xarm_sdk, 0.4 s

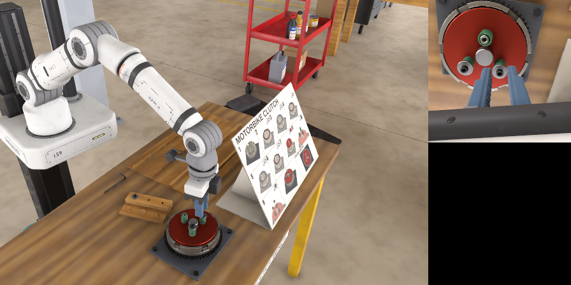R 736 83 118, -1 0 -100, -39 92 1, 20. Base. Camera 1215 -395 803, -56 60 -57, 72 69 3
arm.set_servo_cartesian([735.9, 82.7, 118.3, 179.6, -0.5, -157.2])
arm.set_gripper_position(157)
base.move(0.0, 0.0, 0.0)

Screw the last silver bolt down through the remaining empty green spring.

arm.set_servo_cartesian([680.2, 72.7, 130.4, 179.6, 0.1, -120.7])
base.move(-0.1, 0.0, 0.0)
